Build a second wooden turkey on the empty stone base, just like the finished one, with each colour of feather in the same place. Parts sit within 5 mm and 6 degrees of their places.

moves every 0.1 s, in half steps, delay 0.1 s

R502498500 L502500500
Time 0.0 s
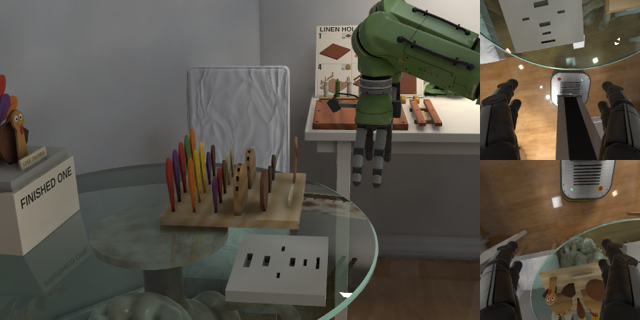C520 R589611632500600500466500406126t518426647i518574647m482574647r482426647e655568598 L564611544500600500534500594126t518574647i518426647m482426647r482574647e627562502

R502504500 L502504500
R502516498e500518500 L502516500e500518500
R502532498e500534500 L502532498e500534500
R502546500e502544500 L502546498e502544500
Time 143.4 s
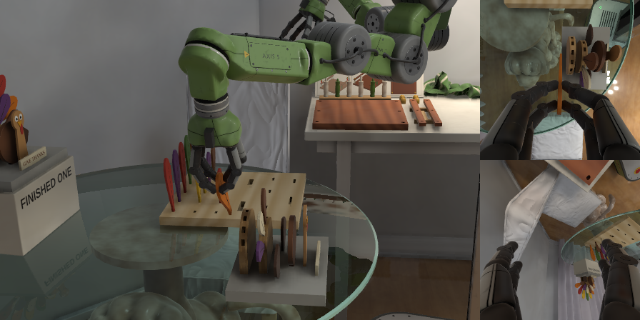C520 R547584785448583477540500408126t518426647i518574647m482574647r482426647e611565736 L490609523504596527599501483000t519508646i518492646m482491646r482508646e549554557

L523506426510500499500
L520512451
L516516472500500502500
L511518494
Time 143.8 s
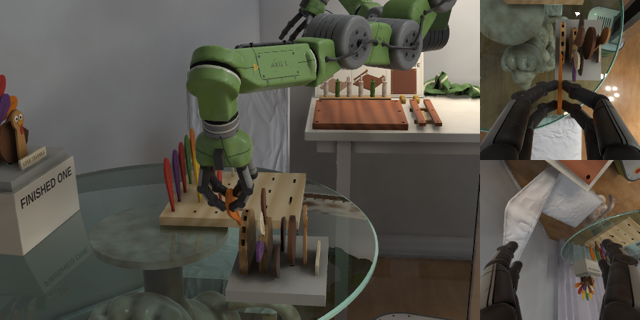C520 R547584784448583478540500408126t518426647i518574647m482574647r482426647e610565736 L495611509505594534599501484000t519508646i518492646m482491646r482508646e547548543

L506516511
L504510514
hold
hold
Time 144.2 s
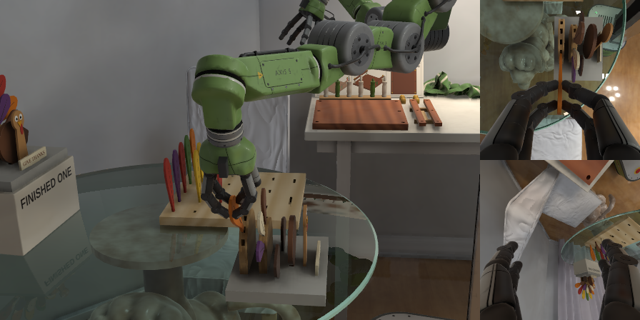C520 R547584785448583478540500408126t518426647i518574647m482574647r482426647e610565736 L496614510504594534599502484000t519508646i518492646m482491646r482508646e548551543

Le496518499
Le496518499
hold
hold
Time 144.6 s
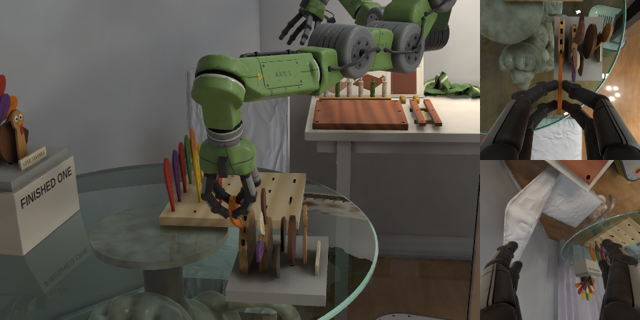C520 R547584785448583478540500408126t518426647i518574647m482574647r482426647e610565736 L496614510504594534599502484000t519508646i518492646m482491646r482508646e548553543

hold
Re498498500 Le498506500
hold
hold
L504498503500500498500
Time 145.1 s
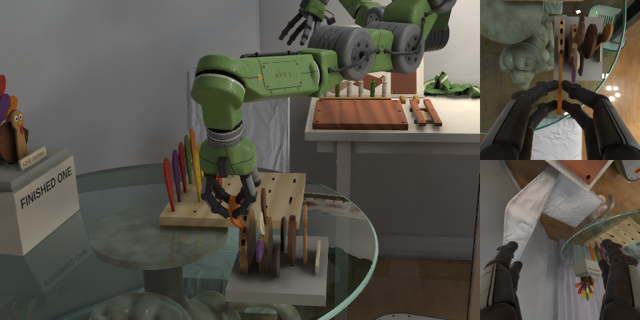C520 R547584785449583477540500408126t518426647i518574647m482574647r482426647e610565736 L496614510504594534599502484000t519508646i518492646m482491646r482508646e548554543

L505502507501498496500
L505504509501496496500
L503504510
L505506509
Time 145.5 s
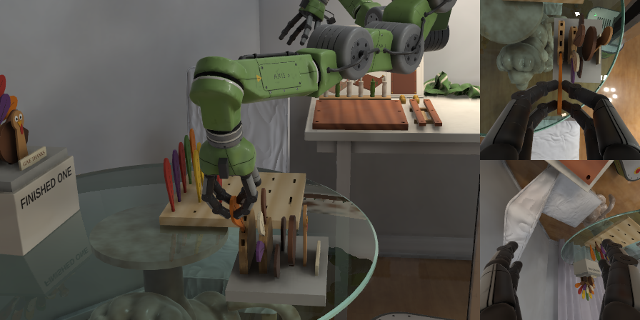C520 R547584785448583477540500408126t518426647i518574647m482574647r482426647e611565736 L496615511506594534599499485000t519508646i518492646m482491646r482508646e548553544

L503506510
L503506510
L503506510
L505504507
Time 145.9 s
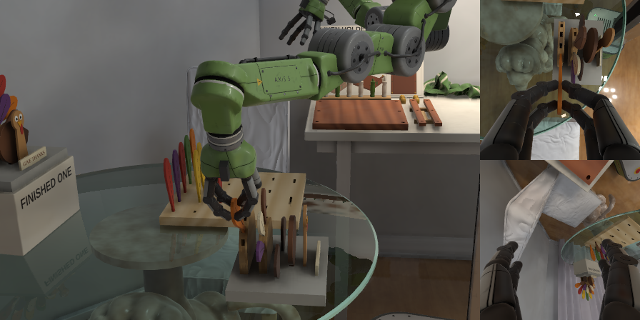C520 R547584785448583478540500408126t518426647i518574647m482574647r482426647e611565736 L496617513506594534599499486000t519508646i518492646m482491646r482508646e548555545

L505506509
L503506510
L503506510
L505506507
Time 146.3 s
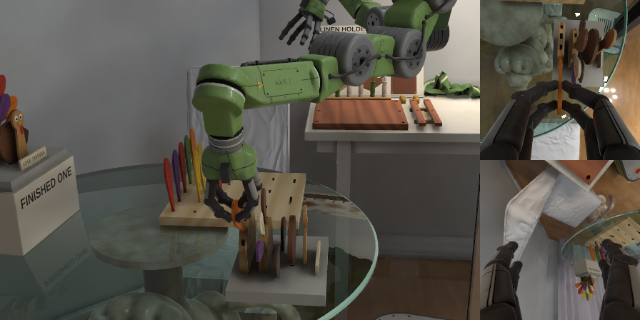C520 R547584785448583478540500408126t518426647i518574647m482574647r482426647e611565736 L497618515506594534599499486000t519508646i518492646m482491646r482508646e549557547

L503506508
L503506510
L503506510
L503504508
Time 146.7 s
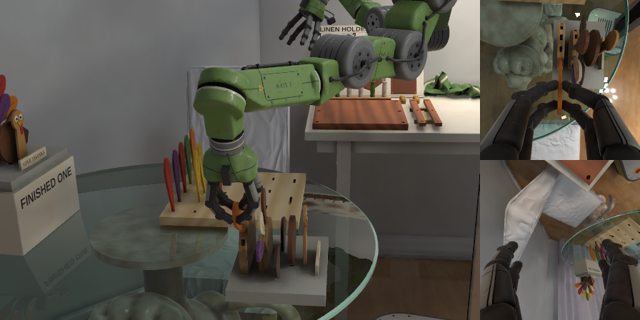C520 R547584785448583478540500408126t518426647i518574647m482574647r482426647e611565736 L497620517506594534599499486000t519508646i518492646m482491646r482508646e550559548

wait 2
Lt500489495i500516492m500514493r500485493
Lt500496499i500506498m500506498r500494498
L502498502t500501500i500499500m500499500r500501500
Lt500501500i500499500m500499500r500501500
Lt500502500i500499500m500498500r500501500
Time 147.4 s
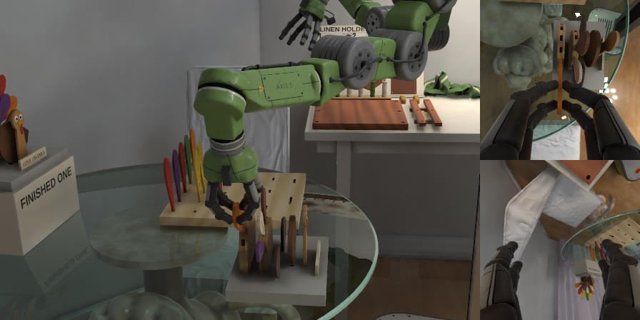C520 R547584785448583477540500408126t518426647i518574647m482574647r482426647e610565736 L497620517506594534599499486003t519509647i518490647m482490646r482509647e550559548

Lt500502500i500498500m500498500r500502500
Lt500505500i500495500m500495500r500506500
L502496498t500507500i500493500m500493500r500508500
L500486486m500495501r500506500
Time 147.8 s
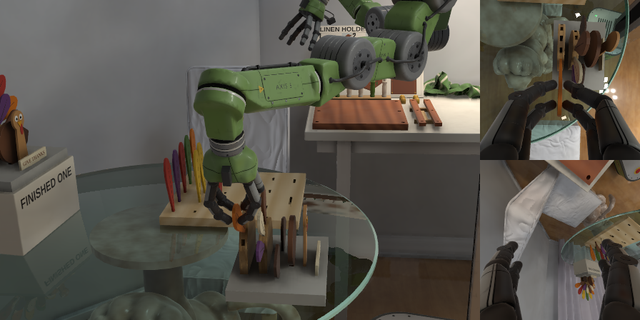C520 R547584785448583478540500408126t518426647i518574647m482574647r482426647e611565736 L497620518506594534599499486008t519512647i518488647m482487646r482512647e550559549

L499474474
L497464464m500499500
L497460462
L496462484
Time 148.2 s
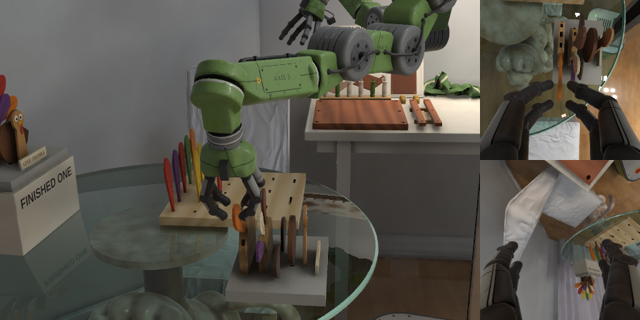C520 R547584785448583477540500408126t518426647i518574647m482574647r482426647e611565736 L496615512506594535599499486020t519518647i518482647m482482647r482517647e548554545

L492466513498500500500
L490468548496500501500e503504536
L490470576494500501500e510522557
L489474598490500501500
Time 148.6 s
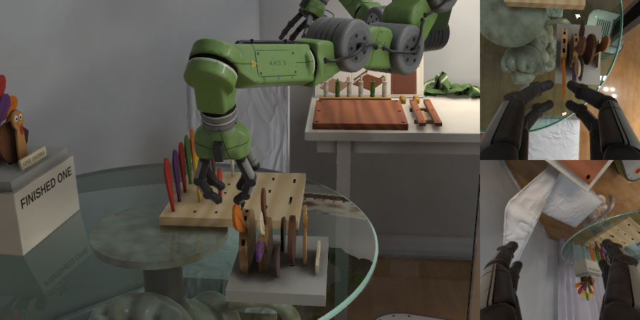C520 R547584784448583478540500408126t518426647i518574647m482574647r482426647e611565736 L494609514506594533599499486020t519518647i518482647m482482646r482517647e547550546

L486478609486500502500
L485482615484500500500
L485486617484500500500
L483490617484500500500
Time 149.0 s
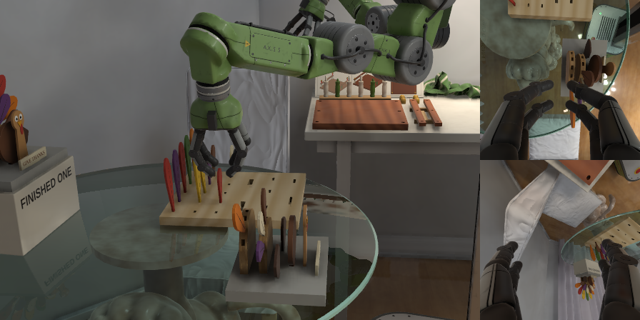C520 R547584785448583478540500408126t518426647i518574647m482574647r482426647e611564736 L490604539505598522599499486020t519518647i518482647m482482646r482517647e552555563

L483492617482500500500
L485494617482500500500
L485496615482500502500
L485500613484500502500
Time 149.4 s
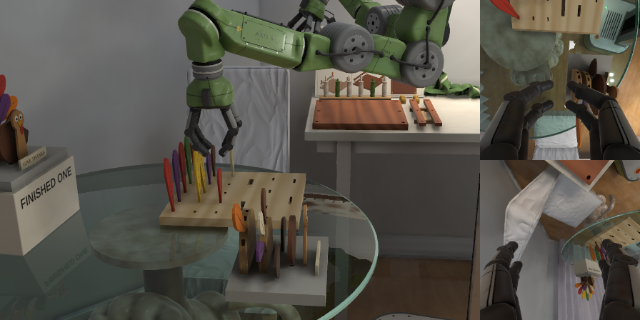C520 R547584785448583478540500408126t518426647i518574647m482574647r482426647e611564736 L486602563504600508599497486020t519518647i518482647m482482646r482517647e555557579

L485502613484500500500e499510557
L485504613482500500500e493510557
L485508613482500502500e491508558
L483510615482500502500e487502558
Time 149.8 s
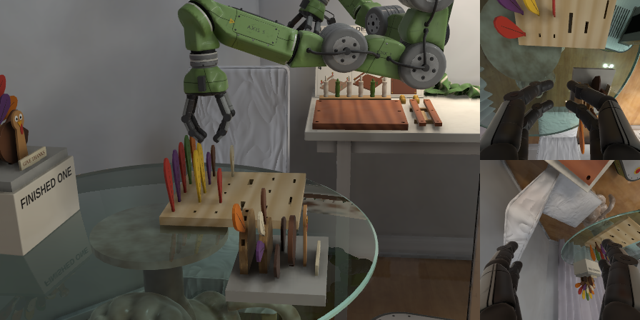C520 R547584785448583477540500408126t518426647i518574647m482574647r482426647e611565736 L482603587503600494599496487020t519518647i518482647m482482646r482517647e556559592

Re498498502 L485512613482500502500e480502559
Re498496500 L485512613482500502500e474500562
L485518613484500502500
L484520611484500502500
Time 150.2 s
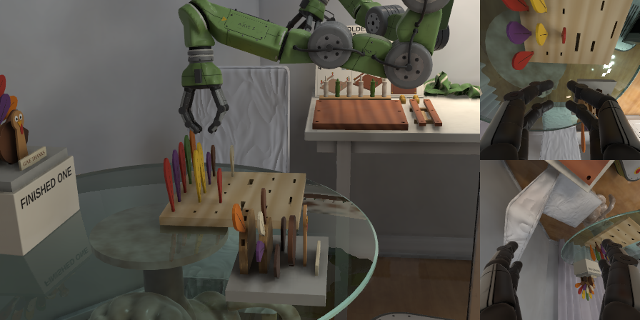C520 R547584785448583477540500408126t518426647i518574647m482574647r482426647e611564736 L479606609502598481599496487020t519518647i518482647m482482646r482517647e552560605

L486524609482500502500
L486528605484500502500
L487532601488502502500
L489534582494502503500
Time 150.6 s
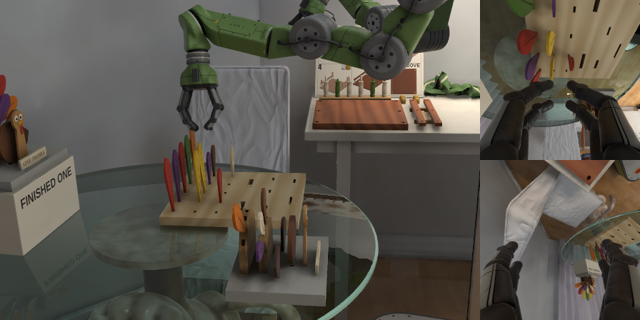C520 R547584785448583478540500408126t518426647i518574647m482574647r482426647e611564736 L475612635502594467599494488020t519518647i518482647m482482646r482517647e545557620

L492536562498500502500
L494536533
L498530512
L500518500
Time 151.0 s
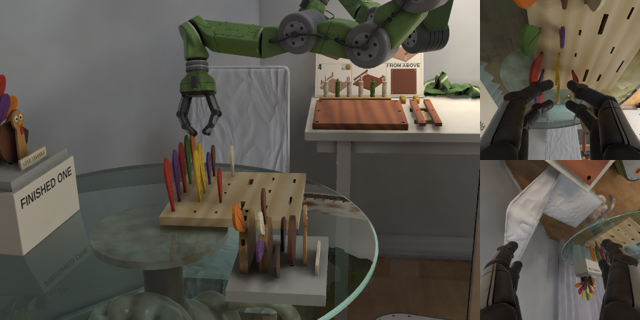C520 R547584785448583477540500408126t518426647i518574647m482574647r482426647e611564736 L473620647501593464599494489020t519518647i518482647m482482646r482517647e539555630

hold
hold
hold
hold
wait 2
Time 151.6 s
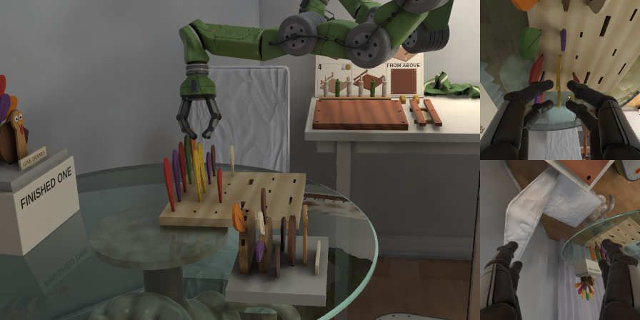C520 R547584785448583477540500408126t518426647i518574647m482574647r482426647e611564736 L473621647501594465599495488020t519518647i518482647m482482646r482517647e539557630

L503500494
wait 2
L502498498
L502500498
L500510498500504498500
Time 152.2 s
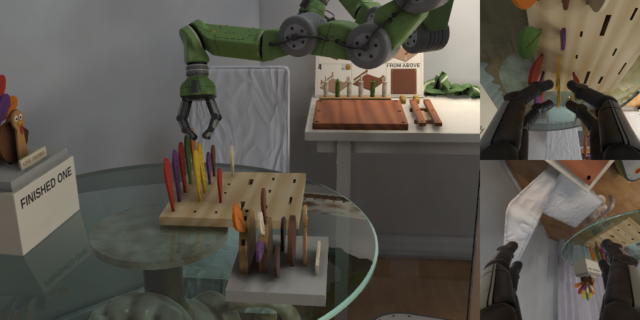C520 R547584785448583477540500408126t518426647i518574647m482574647r482426647e611564736 L473621647501594465599495488020t519518647i518482647m482482646r482517647e539557630

L497524496499506496500
L497536496
L499542496
L502538498
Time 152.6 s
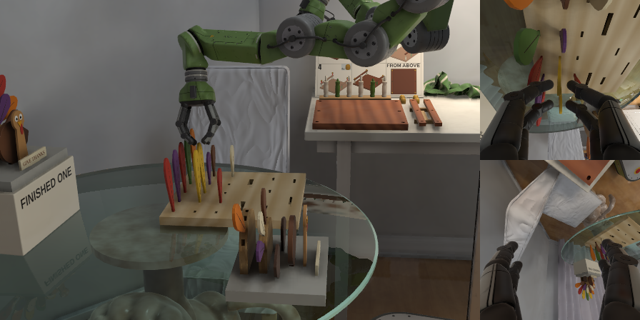C520 R547584785448583477540500408126t518426647i518574647m482574647r482426647e611564736 L472626647502594465599493486020t519518647i518482647m482482646r482517647e538558631

L502526498
L504514497
hold
L504500497500502500500
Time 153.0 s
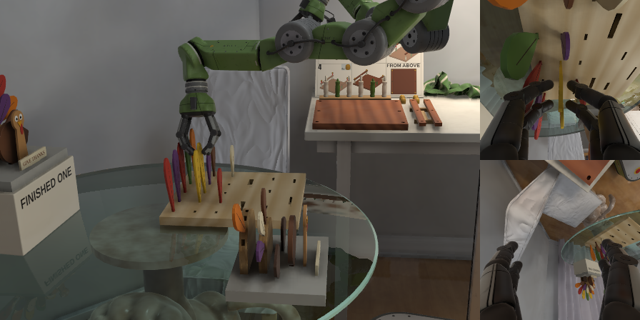C520 R547584785448583477540500408126t518426647i518574647m482574647r482426647e611564736 L472632647502594465599493486020t519518647i518482647m482482646r482517647e537561631

hold
hold
L501498496t500497500i500504500m500502500r500497500
Lt500495500i500506500m500504500r500495500
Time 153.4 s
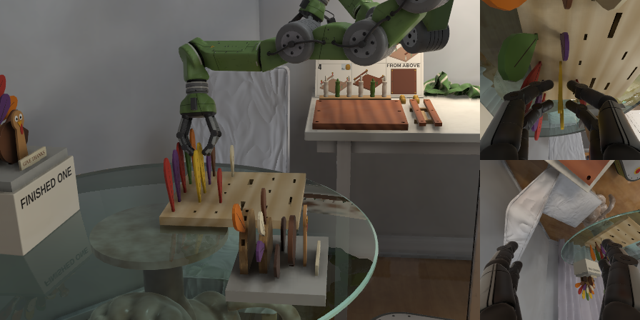C520 R547584785448583477540500408126t518426647i518574647m482574647r482426647e611564736 L472633647501594465599493485019t519518647i518482647m482482646r482517647e538561631

Lt500495500i500506500m500504500r500495500
Lt500495500i500506499m500504500r500495500
Lt500495500i500506499m500504500r500495500
Lt500495500i500506500m500504500r500495500
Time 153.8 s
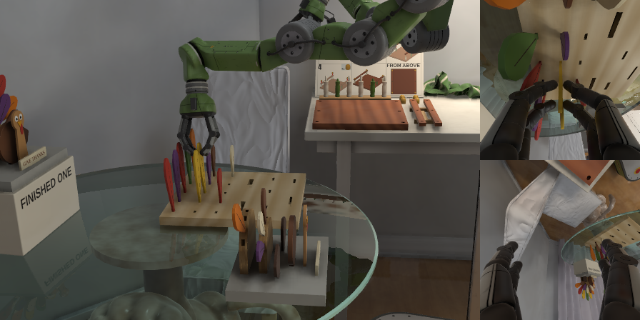C520 R547584785448583477540500408126t518426647i518574647m482574647r482426647e611564736 L472633647501594465599493485008t519512647i518488647m482486646r482512647e538561631

Lt500499500i500501500m500504500r500495500
Li500500499m500505500r500499499
Li500500499m500505500r500500499
Lt500493497i500509496m500506497r500491496
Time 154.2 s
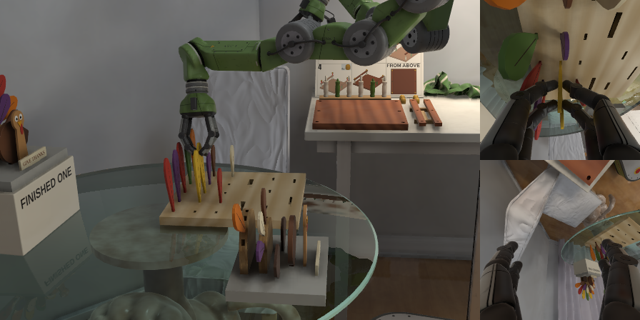C520 R547584785448583477540500408126t518426647i518574647m482574647r482426647e611564736 L472632647501594465599493485004t519510647i518490647m482490647r482510647e538561631

Lt500488495i500517493m500512494r500483493
Lt500484493i500522490m500518490r500477489
L502494498t500486493i500521490r500479490
L502482498e500498500
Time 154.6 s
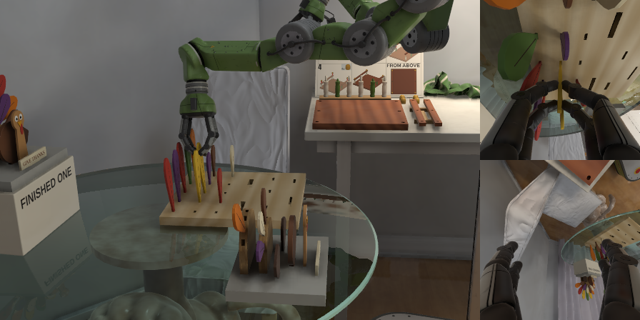C520 R547584785448583477540500408126t518426647i518574647m482574647r482426647e611564736 L472633647501594465599493485000t519508646i518491646m482491646r482508646e538561631

L502466498e502500498
L499458494e500494498
L492456487e492484497
L478462473502500500500
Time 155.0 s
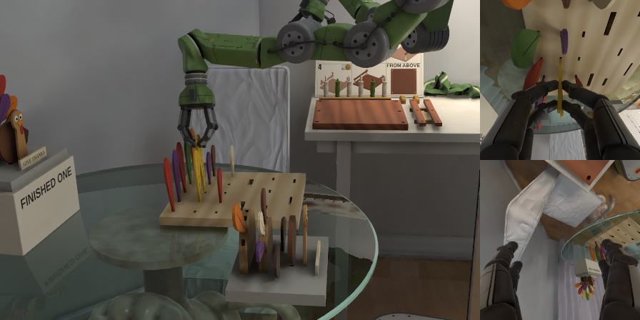C520 R547584785448583477540500408126t518426647i518574647m482574647r482426647e611564736 L472627647501594465599493485000t519508646i518492646m482491646r482507646e538561630

L468468454
L463470432504500499500
L464470414508500499500
L473468401510498501500
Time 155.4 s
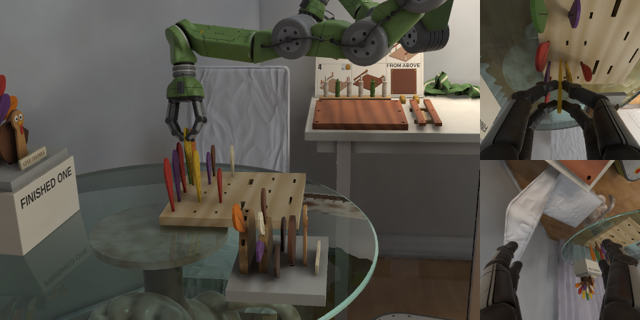C520 R547584785448583477540500408126t518426647i518574647m482574647r482426647e611564736 L464619636501594467599493485000t519508646i518492646m482491646r482507646e535557626

L484468393510498501500
L494470392510500501500
L500472393510500501500
L508474394510500499500
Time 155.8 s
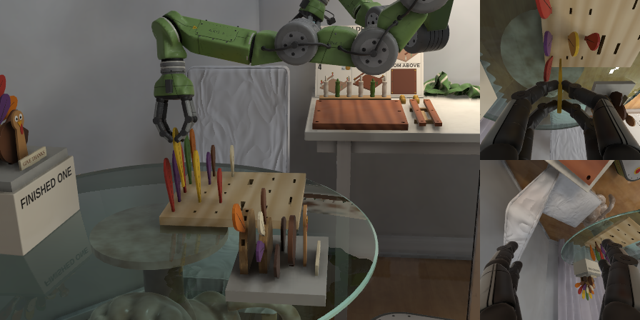C520 R547584785448583477540500408126t518426647i518574647m482574647r482426647e611564736 L461613617501597474599495485000t519508646i518492646m482491646r482507646e535558613

L512474393510500499500
L518476393510498501500
L524478392510498501500
L528478393510500499500
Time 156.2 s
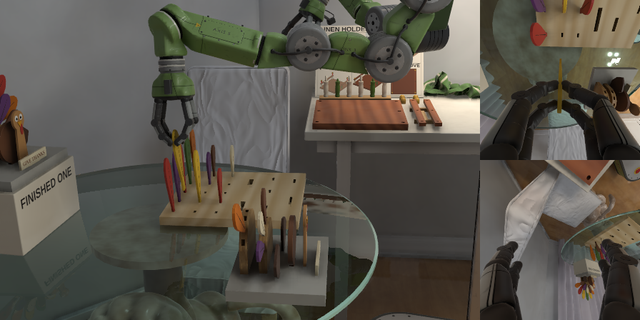C520 R547584785448583477540500408126t518426647i518574647m482574647r482426647e611564736 L464608592501599483599497485000t519508646i518492646m482491646r482507646e539559600

L531478397510500499500
L535478399510498499500e517498447
L539480400510498499500e517500447
L543482399510500499500i500521489m500519490r500481491
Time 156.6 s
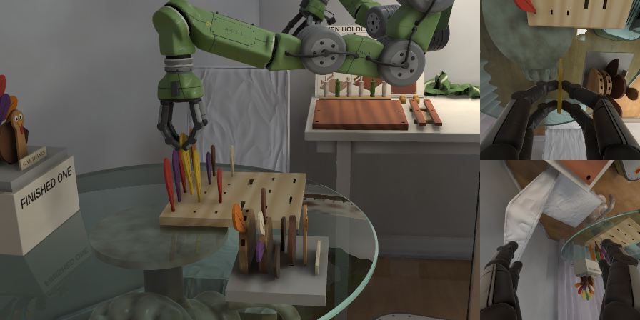C520 R547584785448583477540500408126t518426647i518574647m482574647r482426647e611564736 L471603570501600491599498485000t519508646i518492646m482491646r482507646e544559588

L545482401512500498500
L550482403512500500500
L554484404510500501500
L558486406510498499500
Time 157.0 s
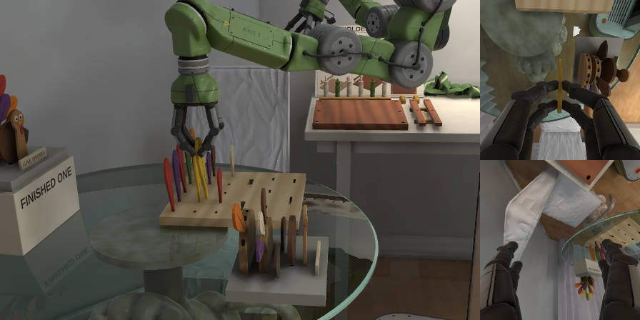C520 R547584785448583477540500408126t518426647i518574647m482574647r482426647e611564736 L481600549501600500599499485000t519508646i518492646m482491646r482508647e549558577

L559488412508498499500
L557492424506500499500
L554496434504500499500
L544504452
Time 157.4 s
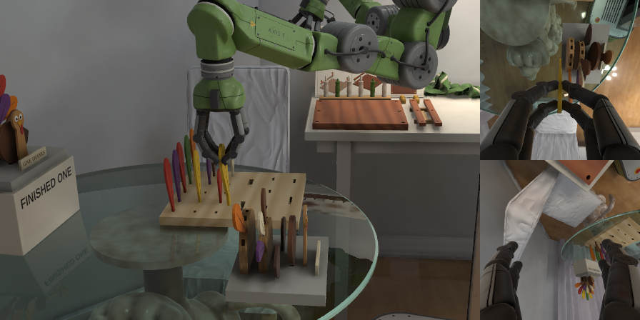C520 R547584785448583477540500408126t518426647i518574647m482574647r482426647e611564736 L493598532501600506599500485000t519508646i518492646m482491646r482508647e555555568

L536510469
L523516489
L510518503
L503512508
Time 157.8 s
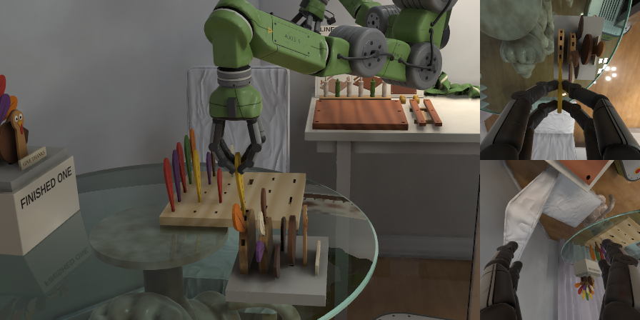C520 R547584785448583477540500408126t518426647i518574647m482574647r482426647e611564736 L499600526501600506599500486000t519508646i518492646m482491646r482508647e559557566

L501504504
hold
hold
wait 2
L502498502
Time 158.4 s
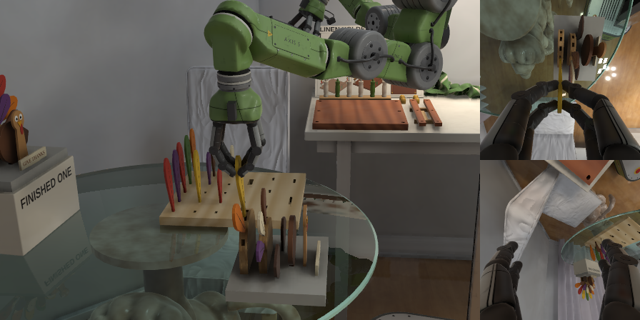C520 R547584785448583477540500408126t518426647i518574647m482574647r482426647e611564736 L499602527501600506599500486000t519508646i518492646m482491646r482508647e559558566

hold
hold
L502498502
hold
hold
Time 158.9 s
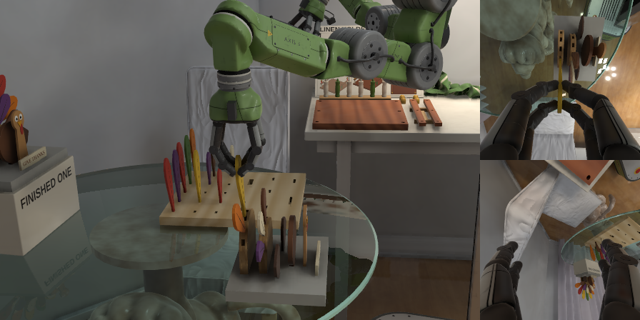C520 R547584785448583477540500408126t518426647i518574647m482574647r482426647e611564736 L499601527501600506599500486000t519508646i518492646m482491646r482508647e559558566

L502502500502502500500
L502506502
L503508504502502502500
L503510504
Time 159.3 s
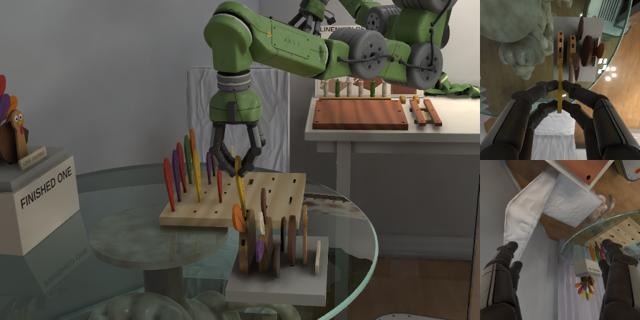C520 R547584785448583477540500408126t518426647i518574647m482574647r482426647e611564736 L499602528501600507599500485000t519508646i518492646m482491646r482508647e559558566

L504510503
L505510505
L503508506
L503508504
